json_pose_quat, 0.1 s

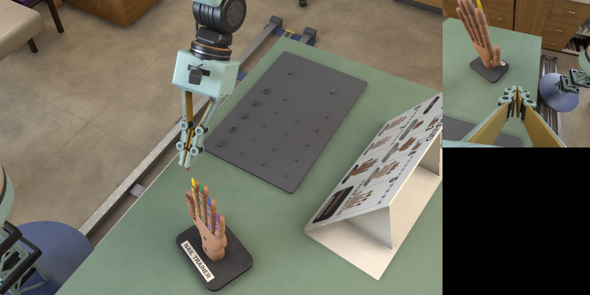R 508 360 112, 7 -57 -82, -99 -11 0, 1. Base. Camera 972 -135 968, -37 51 -78, 84 55 -5
{"arm": {"position": [0.508, 0.360, 0.112], "rotation": [0.199, 0.712, -0.636, 0.223], "gripper": 0.001}, "base": [0.000, 0.000, 0.000]}

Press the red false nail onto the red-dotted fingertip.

{"arm": {"position": [0.518, 0.346, 0.144], "rotation": [0.180, 0.760, -0.576, 0.241], "gripper": 0.000}}
